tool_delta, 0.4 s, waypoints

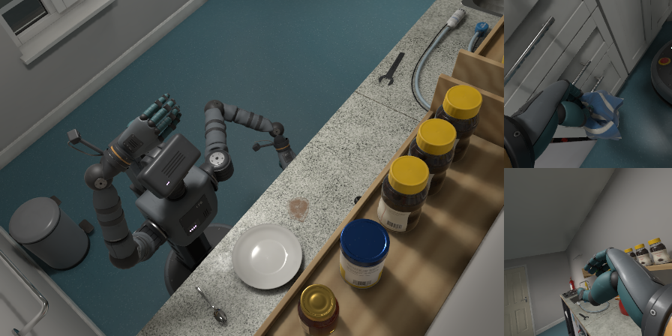R -317 750 718, 45 13 88, 67 -70 -24, 40, tips 15 19 124, 21 74 126, 4 74 125, -13 76 122, -27 77 109. L -66 1588 1034, 0 100 -1, -41 1 91, 0, tips 19 -51 119, 16 -64 127, 4 -47 122, -13 -50 122, -28 -52 109. Camera 2136, -11 82 56, 99 14 0

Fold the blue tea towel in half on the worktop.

R508507498500500501501t500500500i500500500r500500500l500500500 L500499490500500500500t501478487i503526490m501500499r500499500l500499500
